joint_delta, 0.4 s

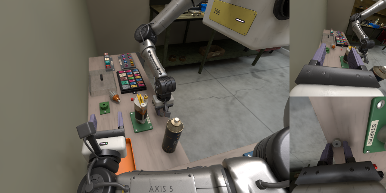R joints 49 13 -104 96 46 -75 6, 310 25 23, 0 0 -100, 100 -2 0, 31. L joints 56 41 -76 60 -14 78 -110, 571 210 268, -12 -99 0, -99 12 0, 62. Torso joints 523. Base. Camera 542 468 591, -21 -69 -69, -96 27 3

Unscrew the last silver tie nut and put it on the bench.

R527523569619532388642500
